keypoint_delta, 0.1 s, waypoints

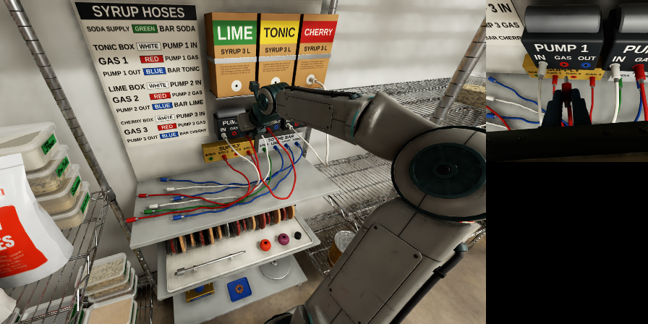R 6 306 636, -33 70 63, 89 0 46, 13. Base. Head -23 34. Camera 531, 0 56 83, 100 0 0

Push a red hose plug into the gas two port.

R505567528525499514504500498 B500500500 E505503
